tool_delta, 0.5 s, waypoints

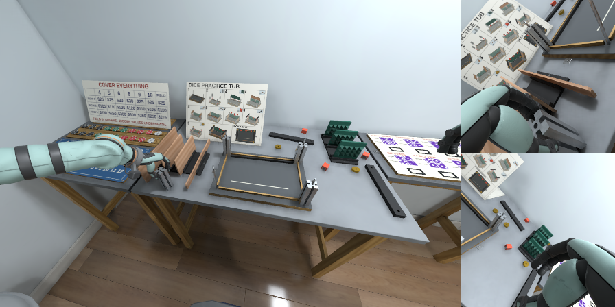R 392 196 190, 0 100 -1, 19 1 98, 40, tips 12 13 104, 20 66 105, 5 66 105. L -272 430 379, 0 100 0, -50 0 -86, 31, tips 13 -17 104, 20 -60 105, 5 -61 105. Base. Camera 517, -2 67 74, 100 3 0

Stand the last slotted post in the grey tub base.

R500499500500500500501t500501500i500500500m500500500 L501500499500499499480t501488498i500508499m500507498 B500500500
